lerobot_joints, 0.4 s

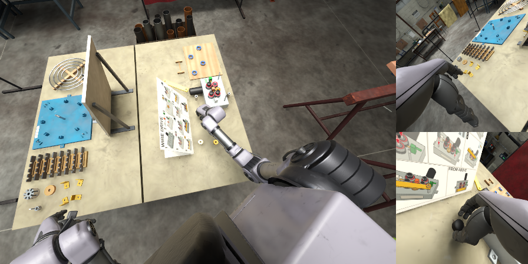R joints -3 4 96 0 -56 7, 465 -300 26, 0 0 -100, 100 -9 0, 39, tips 15 20 125, 23 73 126, 5 74 126, -11 40 66, -27 38 59. L joints -3 29 140 3 -109 49, 380 394 288, 0 0 -100, -78 -63 0, 96, tips 15 12 123, 26 -105 124, 5 -106 125, -16 -106 122, -40 -102 103. Torso joints 637. Base. Camera 199 -34 842, 24 -21 -95, -66 -75 0
{"right_j1.pos": -3.4, "right_j2.pos": 3.5, "right_j3.pos": 95.7, "right_j4.pos": -0.4, "right_j5.pos": -55.7, "right_j6.pos": 6.9, "right_grip.pos": 40, "right_thumb_x.pos": 14.8, "right_thumb_y.pos": 20.1, "right_thumb_z.pos": 124.6, "right_index_x.pos": 22.8, "right_index_y.pos": 73.4, "right_index_z.pos": 125.9, "right_middle_x.pos": 5.0, "right_middle_y.pos": 74.2, "right_middle_z.pos": 125.6, "right_ring_x.pos": -11.3, "right_ring_y.pos": 40.3, "right_ring_z.pos": 65.8, "right_little_x.pos": -27.0, "right_little_y.pos": 37.6, "right_little_z.pos": 59.3, "left_j1.pos": -3.2, "left_j2.pos": 28.8, "left_j3.pos": 139.9, "left_j4.pos": 2.5, "left_j5.pos": -109.2, "left_j6.pos": 49.2, "left_grip.pos": 100, "left_thumb_x.pos": 15.0, "left_thumb_y.pos": 12.0, "left_thumb_z.pos": 123.1, "left_index_x.pos": 25.9, "left_index_y.pos": -105.4, "left_index_z.pos": 124.4, "left_middle_x.pos": 5.0, "left_middle_y.pos": -106.2, "left_middle_z.pos": 125.3, "left_ring_x.pos": -16.1, "left_ring_y.pos": -106.3, "left_ring_z.pos": 121.7, "left_little_x.pos": -39.7, "left_little_y.pos": -102.0, "left_little_z.pos": 103.2, "t1.pos": 637.5, "forward.pos": 0.0, "left.pos": 0.0, "turn_left.pos": 0.0}

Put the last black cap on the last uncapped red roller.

{"right_j1.pos": -3.3, "right_j2.pos": 3.5, "right_j3.pos": 93.7, "right_j4.pos": -0.4, "right_j5.pos": -53.6, "right_j6.pos": 6.9, "right_grip.pos": 40, "right_thumb_x.pos": 14.9, "right_thumb_y.pos": 19.8, "right_thumb_z.pos": 124.6, "right_index_x.pos": 22.6, "right_index_y.pos": 73.6, "right_index_z.pos": 125.8, "right_middle_x.pos": 5.0, "right_middle_y.pos": 74.4, "right_middle_z.pos": 125.5, "right_ring_x.pos": -11.5, "right_ring_y.pos": 40.2, "right_ring_z.pos": 65.3, "right_little_x.pos": -27.3, "right_little_y.pos": 37.5, "right_little_z.pos": 59.4, "left_j1.pos": -3.2, "left_j2.pos": 28.8, "left_j3.pos": 139.9, "left_j4.pos": 2.6, "left_j5.pos": -109.2, "left_j6.pos": 49.2, "left_grip.pos": 100, "left_thumb_x.pos": 15.0, "left_thumb_y.pos": 12.0, "left_thumb_z.pos": 123.1, "left_index_x.pos": 25.9, "left_index_y.pos": -105.4, "left_index_z.pos": 124.4, "left_middle_x.pos": 5.0, "left_middle_y.pos": -106.2, "left_middle_z.pos": 125.3, "left_ring_x.pos": -16.1, "left_ring_y.pos": -106.3, "left_ring_z.pos": 121.7, "left_little_x.pos": -39.7, "left_little_y.pos": -102.0, "left_little_z.pos": 103.2, "t1.pos": 637.5, "forward.pos": 0.0, "left.pos": -0.1, "turn_left.pos": 0.0}
